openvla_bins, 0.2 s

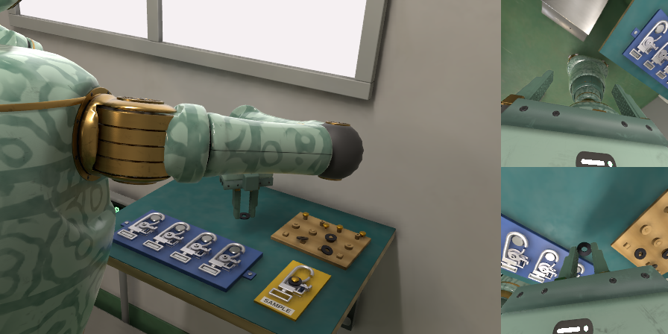R -14 102 1115, -5 90 43, 96 -8 28, 25. L -440 -15 987, -6 91 42, 98 14 -16, 110. Camera 629, 6 -90 -42

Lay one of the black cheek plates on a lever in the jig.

91 127 127 128 128 128 50 128 128 128 128 128 128 255
